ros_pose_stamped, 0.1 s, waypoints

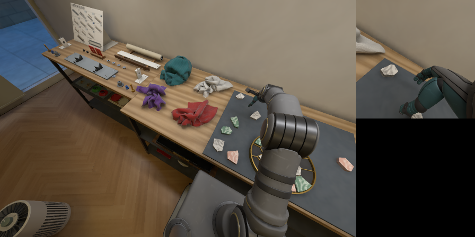R 656 85 77, 9 17 -98, 97 -24 5, 62, tips 13 2 105, 18 76 105, 4 77 105. Base. Camera 2 196 635, 49 29 -82, 51 -86 0
pose: {position: {x: 0.6563, y: 0.0853, z: 0.0770}, orientation: {x: -0.784, y: -0.614, z: -0.088, w: 0.038}}
gripper: {position: 0.0616}
thumb: {thumb_x: 0.0128, thumb_y: 0.0021, thumb_z: 0.1046}
index: {index_x: 0.0175, index_y: 0.0761, index_z: 0.1055}
middle: {middle_x: 0.0036, middle_y: 0.0765, middle_z: 0.1054}
base: {forward: 0.0000, left: 0.0000, turn_left: 0.000}

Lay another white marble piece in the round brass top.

pose: {position: {x: 0.6945, y: 0.1330, z: 0.0667}, orientation: {x: -0.847, y: -0.519, z: -0.102, w: 0.048}}
gripper: {position: 0.0617}
thumb: {thumb_x: 0.0129, thumb_y: 0.0019, thumb_z: 0.1046}
index: {index_x: 0.0175, index_y: 0.0763, index_z: 0.1054}
middle: {middle_x: 0.0039, middle_y: 0.0769, middle_z: 0.1053}
base: {forward: 0.0000, left: -0.0004, turn_left: 0.000}
